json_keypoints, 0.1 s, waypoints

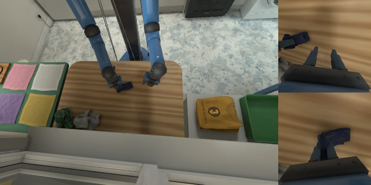R 498 -1 184, 0 0 -100, -36 93 0, 20. L 488 216 239, -5 -31 -95, 13 94 -31, 44. Base. Camera 812 276 1028, -31 -14 -94, -8 99 -12
{"right": {"points": [498.3, -0.8, 303.9, 505.5, -19.0, 183.8, 491.2, 17.9, 183.9]}, "left": {"points": [493.1, 252.8, 353.3, 491.7, 245.8, 229.3, 483.6, 185.3, 249.5]}, "base": [0.0, 0.0, 0.000]}

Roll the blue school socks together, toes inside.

{"right": {"points": [496.6, -11.2, 319.3, 503.3, -29.1, 199.4, 489.8, 6.2, 199.3]}, "left": {"points": [492.9, 252.3, 353.3, 491.5, 245.3, 229.2, 483.4, 184.8, 249.4]}, "base": [-0.2, -0.2, 0.000]}
